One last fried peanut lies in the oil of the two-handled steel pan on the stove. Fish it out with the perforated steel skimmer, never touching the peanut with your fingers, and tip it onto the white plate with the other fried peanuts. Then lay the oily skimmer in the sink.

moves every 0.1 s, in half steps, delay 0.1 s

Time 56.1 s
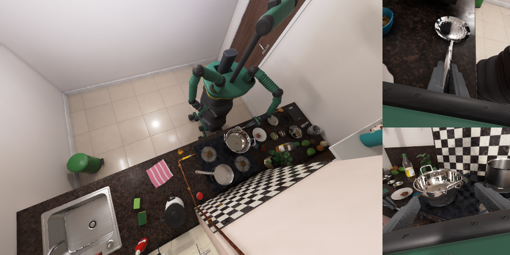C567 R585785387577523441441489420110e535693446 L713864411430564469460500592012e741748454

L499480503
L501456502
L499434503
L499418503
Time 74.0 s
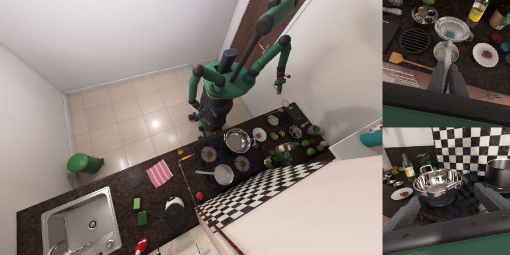C567 R585784388577523440441489420110e535693446 L778782479532572438411500454013e712668521

B501468481
B501460477
B501453472
B501447468
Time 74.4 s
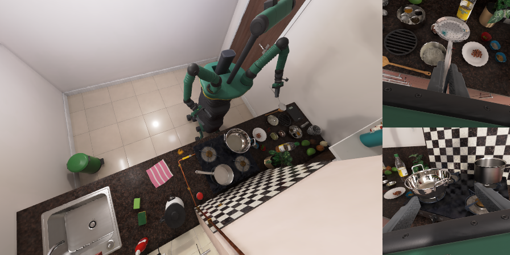C567 R567784385573523436437489423110e519693445 L766782465528572436409499459013e700668511

B501442465
B501437463
B501434461
B501432459
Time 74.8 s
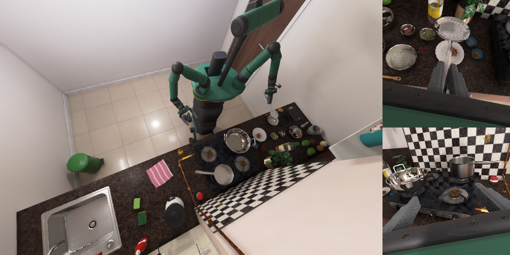C567 R532785383566523429429489430110e491693448 L737782441521572434405500469013e678668494

B501430458
B501430458
B501432459
B501434461
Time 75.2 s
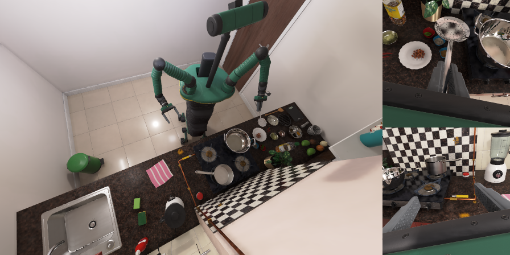C567 R489785384557523421421489440110e458693454 L700782417513572432402500481013e649668477

B501438463
B501443466
B501449470
B501455473
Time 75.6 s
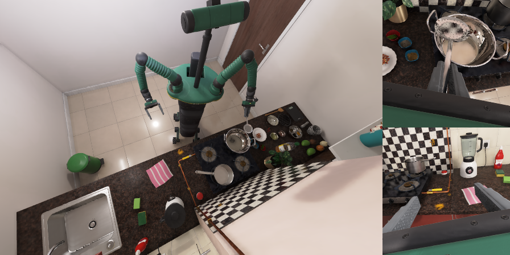C567 R451785391548523415415489449110e428693464 L664781399506572431400500492013e621668465

B501463477
B501471483
B501479488
B501488493
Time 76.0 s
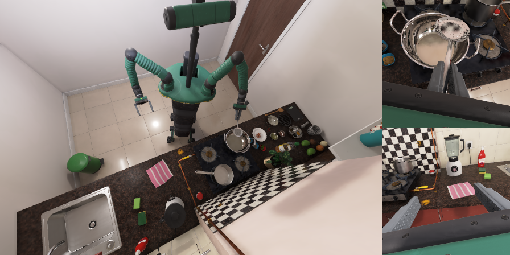C567 R428785397542523412411489455110e411692471 L642781391501572431400500499013e604668459

B501495496
B504495495
B510490490
B516484484
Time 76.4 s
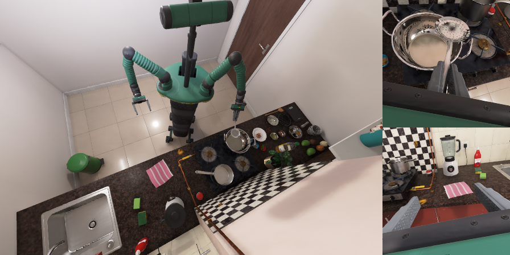C567 R424784399540523411410489457110e407692473 L637782388499572431400500501013e600669457

B522477478
B527471472
B532466467
B536461463
